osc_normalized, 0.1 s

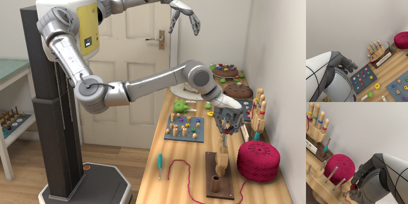R 776 -400 222, 2 0 -100, 97 24 2, 12, tips 16 37 134, 26 65 135, 7 64 135, -11 46 61. L 556 85 440, 0 0 -100, -100 0 0, 104, tips 9 10 133, 25 -112 135, 6 -113 135, -11 -113 131. Base. Camera 720 -1289 731, -20 88 -43, 98 22 0

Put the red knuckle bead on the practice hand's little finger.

[0.000, -0.005, -0.011, 0.007, 0.000, 0.000, 1.00, 0.000, 0.000, 0.000, 0.000, 0.000, 0.000, 0.000, 0.000, 0.000, 0.000, 0.000, 0.000, 0.000, 0.000, 0.000, 0.000, 0.000, 0.000, -1.00, 0.000, 0.000, 0.000, 0.000, 0.000, 0.000, 0.000, 0.000, 0.000, 0.000, 0.000, 0.000, 0.000, 0.000, 0.000]
